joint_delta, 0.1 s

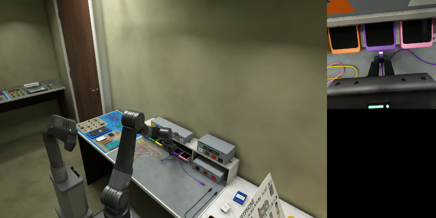R joints -17 35 87 -8 42 22, 614 86 46, 30 0 -96, 0 -100 0, 11. Torso joints 324. Base. Camera -330 -733 1013, 65 63 -43, 70 -72 1

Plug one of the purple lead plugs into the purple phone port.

R502506491501503497489 B500500500
